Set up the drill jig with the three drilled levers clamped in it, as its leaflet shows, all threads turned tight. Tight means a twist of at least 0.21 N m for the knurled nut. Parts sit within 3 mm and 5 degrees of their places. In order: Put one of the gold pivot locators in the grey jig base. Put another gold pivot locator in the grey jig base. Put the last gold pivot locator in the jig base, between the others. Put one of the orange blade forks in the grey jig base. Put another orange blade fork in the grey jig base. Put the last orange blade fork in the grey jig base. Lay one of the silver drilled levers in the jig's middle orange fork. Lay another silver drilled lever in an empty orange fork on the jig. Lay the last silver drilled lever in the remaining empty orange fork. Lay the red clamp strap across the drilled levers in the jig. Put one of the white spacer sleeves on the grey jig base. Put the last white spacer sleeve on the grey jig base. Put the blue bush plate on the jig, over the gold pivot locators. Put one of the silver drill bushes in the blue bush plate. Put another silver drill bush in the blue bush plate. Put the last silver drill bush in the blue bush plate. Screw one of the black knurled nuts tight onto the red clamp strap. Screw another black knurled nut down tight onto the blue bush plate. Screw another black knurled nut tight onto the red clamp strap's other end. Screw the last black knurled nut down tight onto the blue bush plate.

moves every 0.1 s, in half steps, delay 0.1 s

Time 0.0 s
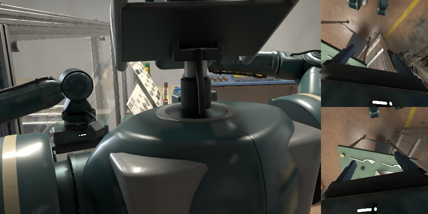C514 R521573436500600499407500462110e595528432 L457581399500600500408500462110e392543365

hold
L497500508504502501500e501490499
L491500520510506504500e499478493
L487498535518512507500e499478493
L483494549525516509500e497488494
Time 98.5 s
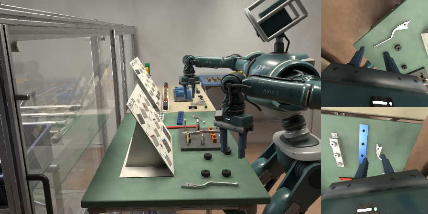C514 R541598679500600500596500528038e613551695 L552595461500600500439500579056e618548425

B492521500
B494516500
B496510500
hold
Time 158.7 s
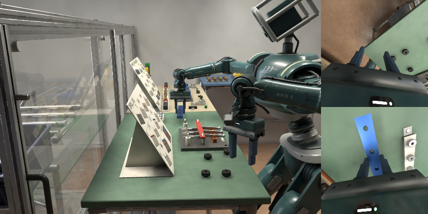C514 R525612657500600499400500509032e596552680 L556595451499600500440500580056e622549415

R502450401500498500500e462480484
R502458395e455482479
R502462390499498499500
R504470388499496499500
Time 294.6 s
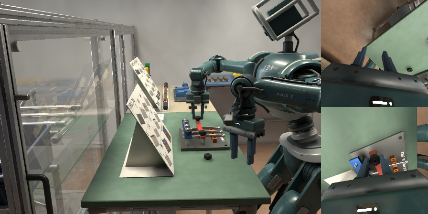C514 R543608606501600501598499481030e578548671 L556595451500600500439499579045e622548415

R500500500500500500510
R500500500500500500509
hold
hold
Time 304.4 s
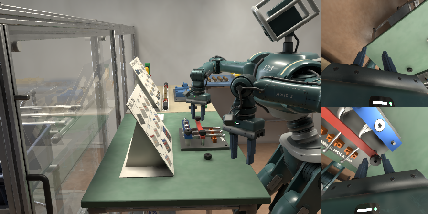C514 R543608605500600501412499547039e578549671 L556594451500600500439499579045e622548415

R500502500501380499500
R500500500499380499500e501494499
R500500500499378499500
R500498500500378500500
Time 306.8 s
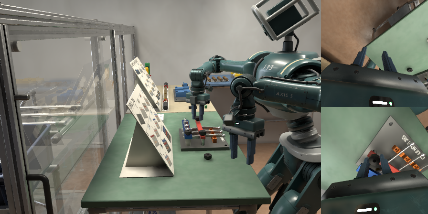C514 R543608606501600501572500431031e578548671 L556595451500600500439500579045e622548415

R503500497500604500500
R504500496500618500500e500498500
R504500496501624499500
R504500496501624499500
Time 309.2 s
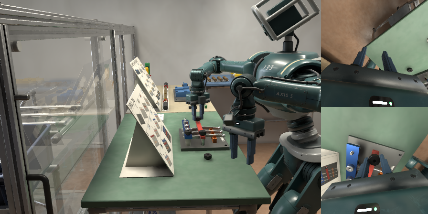C514 R543609605501600500593500536031e578549671 L556595451500600500439500579045e622548415

R503500497501588499500
R503500497501556499500
R503500497501524499500
hold
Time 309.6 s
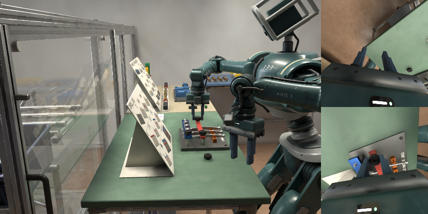C514 R543609605500600500598500483031e578549671 L556595451500600500439500579045e622548415

hold
R500500500500500500500
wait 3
R500500500500500500510
R500500500500500500508
hold
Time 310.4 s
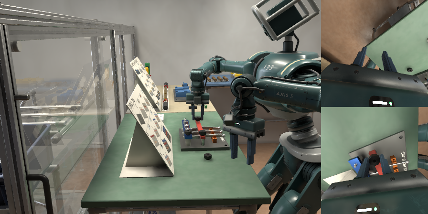C514 R543609605500600500598500482033e578549671 L556595451500600500439499579045e622548415

hold
R500500500500496500500
R501500499500472500500
R503500497500442500500
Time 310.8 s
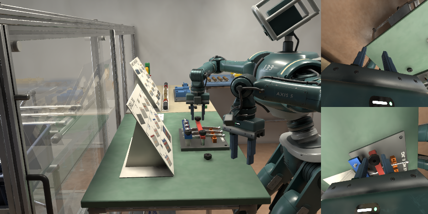C514 R543609606500600500599500483039e578549671 L556595451500600500439499579045e622548415

R501500499500412500500
R500500500500392500500
R500500500501382499500e497494497
R500500500500378500500
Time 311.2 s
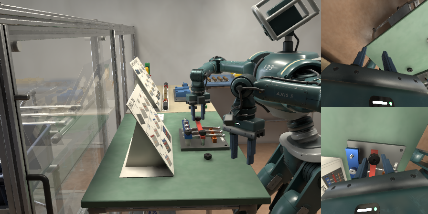C514 R543609605501600500592499539039e578550671 L556595451500600500439499579045e622548415

R500500500500378500500
R500500500500378500500
R500500500501378501500
R500500500500378500500e503496503
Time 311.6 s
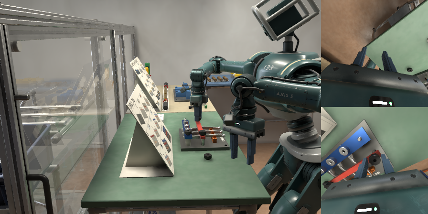C514 R543609605501600501528499596039e578549671 L556595451500600500439499579045e622548415

R500500500500378500500
R500500500500378500500
R500500500500378500500
R500500500500378500500e503496503
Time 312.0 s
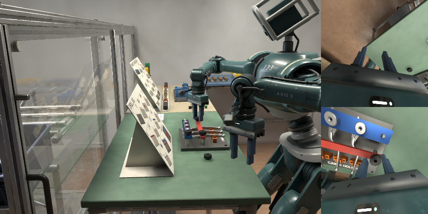C514 R543609605500600501444500583039e578549671 L556595451500600500439499579045e622548415

R500500500500378500500
R500500500500378500500
R500500500500380500500
R500500500500380500500e501496499
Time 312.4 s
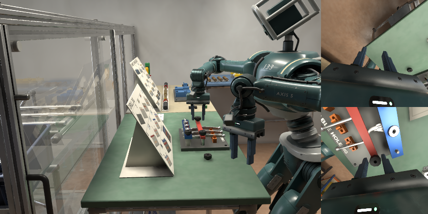C514 R543609605500600500400500509039e578549671 L556595451500600500439499579045e622547415

R500500500500378500500
R500500500500378500500
R500500500500378500500
R500500500500378500500e499496499
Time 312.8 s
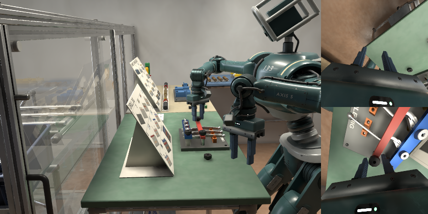C514 R543609605500600500429500429039e578549671 L556595451500600500439499579045e622549415

R500500500500378500500
R500500500501378501500
R500500500501378501500
R500500500500382500500e500498500
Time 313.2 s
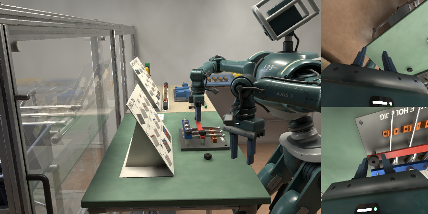C514 R543609605500600500509500400039e578549671 L556595451500600500439499579045e622548415

R500500500501398499500
R500500500500422500500
R500500500500454500500
hold
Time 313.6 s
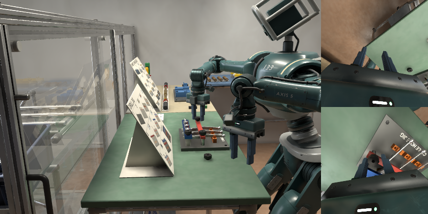C514 R543609605501600500574499432039e578549671 L556595451500600500439499579045e622548415

hold
hold
R500500500500500500461
hold
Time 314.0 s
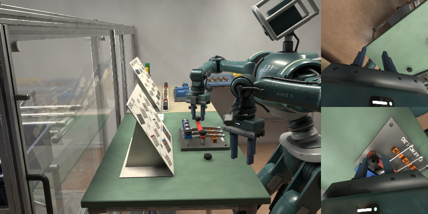C514 R543609605501600500578499438039e578549671 L556595451500600500439499579045e622548415

hold
hold
R503500497500514500500
R503500497500544500500
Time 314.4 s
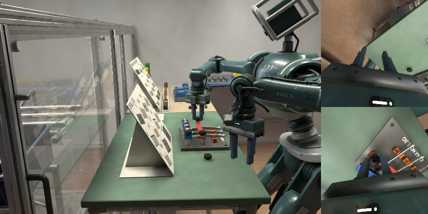C514 R543609606501600500578500438030e578549671 L556595451500600500439500579045e622548415

R503500497500574500500e499498499
R504500496500600500500
R504500496500616500500
R504500496500622500500e500496500
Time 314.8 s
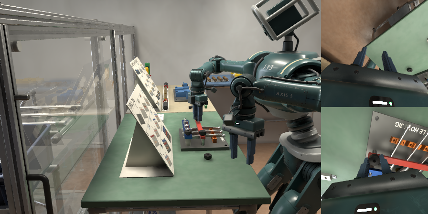C514 R543609606500600500531500405030e578549671 L556595451500600500439500579045e622548415

R504500496499624499500
R504500496499624499500
R504500496499622499500
R506500494499622499500e500496500
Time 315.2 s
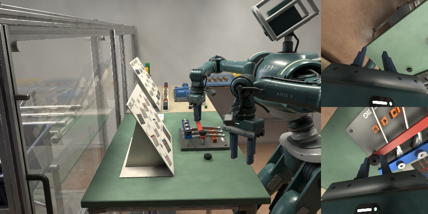C514 R543609606500600501447501415030e578549671 L556595451500600500439500579045e622548415

R504500493499624499500
R504500493499624499500
R504500493499622499500
R503500494499622499500
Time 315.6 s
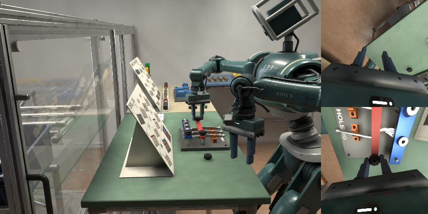C514 R543609606501600501401501487030e578549671 L556595451500600500439500579045e622548415

R503500494499622499500e500498500
R502500493499624499500
R502500493499624499500
R502500493497624500500e499498496
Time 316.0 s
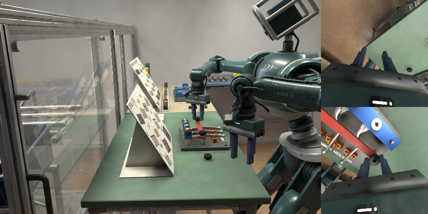C514 R543609606501600500427500568030e578549671 L556595451500600500439500579045e622548415

R502500493499622501500
R500500494500622500500
R500500494500624500500
R500500494500624500500e500498503
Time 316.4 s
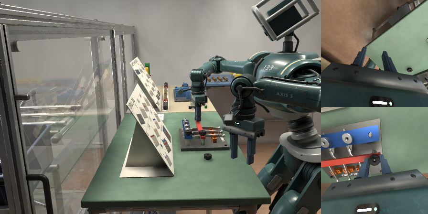C514 R543609606501600500506500600030e578549671 L556595451500600500439499579045e622548415

R501500496500622500500
R501500496500622500500
R501500496500624500500
R501500496500624500500e499498499 Le501500501
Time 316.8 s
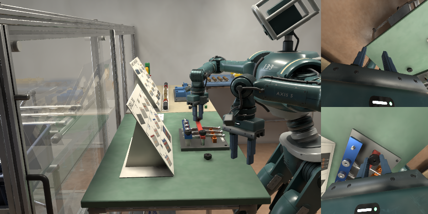C514 R543609606501600500581499559030e578549671 L556595451500600500439500579045e622547415

R501500496500612500500
R503500497500592500500
R503500497500564500500
R503500497500532500500
